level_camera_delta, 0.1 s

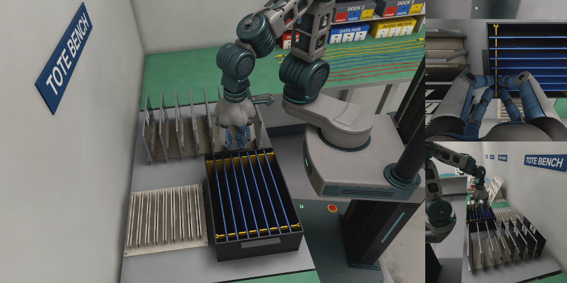R 23 613 616, -2 100 -1, -62 -2 -78, 20, tips 0 -19 157, 19 0 157, 0 19 157, -19 0 157. Base. Camera 795, -5 70 71, 100 7 0

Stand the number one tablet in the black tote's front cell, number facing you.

R463496539500500500499t500500500i500500500m500500500r500500500 B500500500
